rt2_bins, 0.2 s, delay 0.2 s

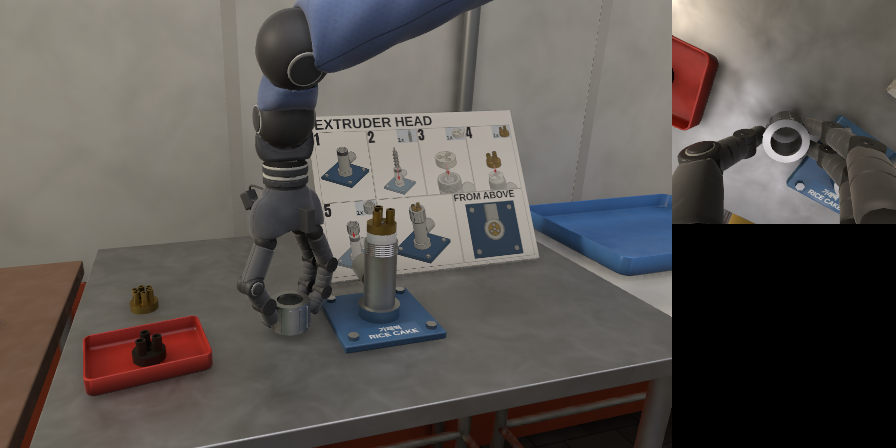R 825 48 42, 0 0 -100, 24 -97 0, 45, tips 0 -33 176, 15 34 178, -15 34 178. Camera 208 360 401, 80 -51 -33, -53 -85 1

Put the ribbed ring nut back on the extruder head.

0 128 127 158 128 128 148 204 128 128 128 128 128 128 128 128 128
